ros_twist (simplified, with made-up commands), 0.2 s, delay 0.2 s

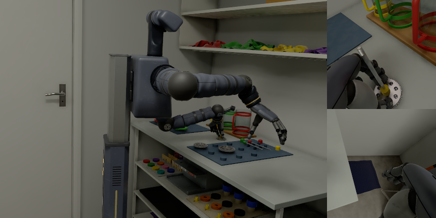R 399 -440 241, 0 0 -100, 87 -50 0, 96, tips 15 -12 123, 21 106 124, 4 106 125, -13 107 122, -28 104 102. L 574 377 28, 35 0 -94, 0 -100 0, 30, tips 15 -25 124, 24 -70 125, 6 -69 125, -10 -41 66, -21 -39 60. Base. Camera -263 -1557 565, 23 96 -19, 97 -22 5

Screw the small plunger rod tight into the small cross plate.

right_twist: {linear: {x: 0.000, y: 0.000, z: 0.000}, angular: {x: 0.00, y: 0.00, z: 0.00}}
right_gripper: {position: 0.096}
right_thumb: {thumb_x: 0.000, thumb_y: 0.000, thumb_z: 0.000}
right_index: {index_x: 0.000, index_y: 0.000, index_z: 0.000}
right_middle: {middle_x: 0.000, middle_y: 0.000, middle_z: 0.000}
right_ring: {ring_x: 0.000, ring_y: 0.000, ring_z: 0.000}
right_little: {little_x: 0.000, little_y: 0.000, little_z: 0.000}
left_twist: {linear: {x: 0.000, y: 0.000, z: 0.000}, angular: {x: 0.00, y: 0.00, z: 0.00}}
left_gripper: {position: 0.017}
left_thumb: {thumb_x: 0.005, thumb_y: -0.010, thumb_z: -0.012}
left_index: {index_x: -0.002, index_y: -0.012, index_z: 0.000}
left_middle: {middle_x: 0.000, middle_y: -0.009, middle_z: -0.009}
left_ring: {ring_x: 0.000, ring_y: 0.000, ring_z: 0.000}
left_little: {little_x: 0.000, little_y: 0.000, little_z: 0.000}
cmd_vel: {linear: {x: 0.000, y: 0.000}, angular: {z: 0.00}}
